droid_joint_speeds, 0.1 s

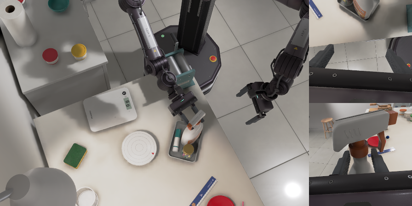R joints 81 -12 -118 45 12 5 100, 650 304 197, 43 87 -24, 90 -44 0, 43. L joints 134 73 -131 83 -73 28 52, 524 448 252, 26 -31 -92, -77 -64 0, 110. Torso joints 687. Camera 1164 353 1532, -35 -16 -92, -46 89 2

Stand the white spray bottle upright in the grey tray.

[0.05, 0.12, 0.01, 0.21, 0.01, -0.08, -0.02, 0.60, 0.00, 0.00, 0.00, 0.00, 0.00, 0.00, 0.00, 0.00, 0.000]
